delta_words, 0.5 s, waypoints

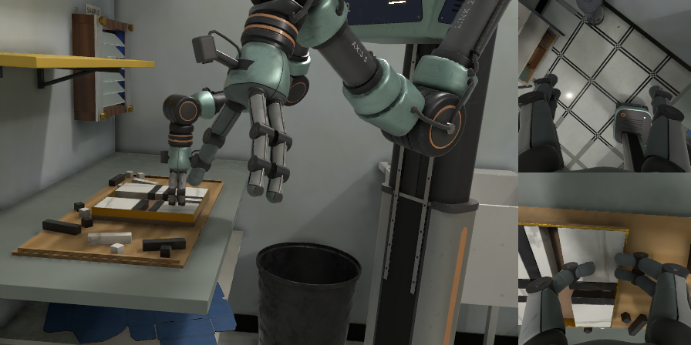R -180 351 1139, 0 100 0, 6 0 -100, 24, tips 0 -21 130, 12 20 131, -12 20 131. L -26 121 491, -22 92 -32, -55 16 82, 126, tips 0 75 145, 12 -74 147, -12 -74 147. Base. Camera 410, 1 22 97, 100 -6 0

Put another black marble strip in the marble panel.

R left 5 down 5 near 143 ccw 12t500500500i500499500m500499500 L near 1 B500500500
